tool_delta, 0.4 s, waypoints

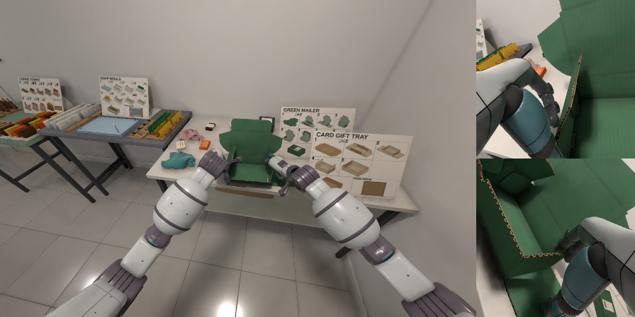R 196 613 590, 10 86 50, -52 -38 76, 84, tips 17 11 153, 32 119 154, 3 113 154. L -76 575 583, 17 94 28, 36 21 -91, 105, tips 15 34 142, 28 -40 121, 5 -141 153. Base. Head 4 42. Camera 1433, 0 67 75, 100 0 0

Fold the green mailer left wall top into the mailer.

R504494514501501499507t505491500i499495501m503501500 L502500504500500500498t500499501i502500500m500501500 B500500500
